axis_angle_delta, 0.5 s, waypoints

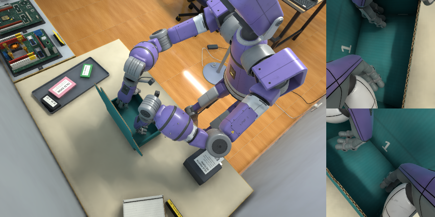R 529 -60 81, -30 -29 -91, 79 46 -41, 83, tips 19 0 126, 21 98 126, 4 98 125, -16 99 122. L 490 104 60, -46 25 -85, -75 41 53, 63, tips 14 1 124, 21 -76 125, 4 -78 125, -13 -75 122. Base. Camera 667 467 960, -26 -42 -87, -93 35 10

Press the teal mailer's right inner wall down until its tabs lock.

right position: 1.2 -0.6 -0.1; rotation: -0.02 -0.01 1.00 8.0; gripper: 8.7; thumb: -0.5 -0.3 -0.1; index: 0.0 0.0 0.0; middle: 0.0 -0.1 0.1; ring: 0.2 -0.2 0.0
left position: -0.1 0.1 -1.1; rotation: -0.65 -0.75 -0.16 1.9; gripper: 4.8; thumb: 0.2 -2.0 0.0; index: 0.0 0.0 0.0; middle: 0.0 0.0 0.0; ring: 0.0 0.0 0.0
base: 0.0 0.0 0.0
